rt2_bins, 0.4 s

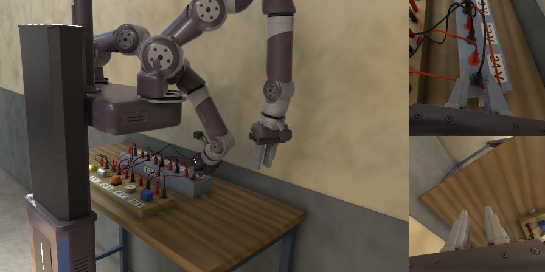R 290 -368 1036, 6 18 -98, -95 33 0, 27. L 321 -66 910, 18 69 -70, 97 -25 0, 27. Base. Camera -508 -902 1348, 70 67 -25, 70 -71 5

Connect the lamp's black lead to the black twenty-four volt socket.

0 128 128 128 128 128 128 181 124 118 160 127 128 130 181 128 128 128
